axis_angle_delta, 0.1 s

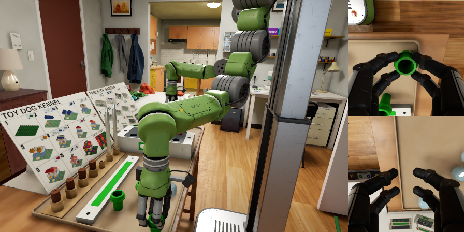R 457 -274 127, 0 0 -100, 0 100 0, 24, tips 18 -20 146, 18 20 147, -18 20 147, -18 -20 146. L 276 535 59, 0 0 -100, 0 100 0, 21, tips 19 17 146, 18 -20 147, -18 -18 147, -18 17 146. Base. Camera 140 927 453, 23 -93 -29, -97 -25 3

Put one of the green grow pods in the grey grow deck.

right position: 0.0 0.0 0.0; gripper: 2.4; thumb: 0.0 0.1 0.0; index: 0.0 0.0 0.0; middle: 0.0 0.0 0.0; ring: 0.0 0.0 0.0
left position: 0.1 -0.1 1.4; gripper: 0.6; thumb: 0.0 -0.7 -0.2; index: 0.0 1.3 -0.5; middle: 0.0 1.1 -0.4; ring: 0.0 -1.2 -0.4
base: 0.0 0.0 0.0
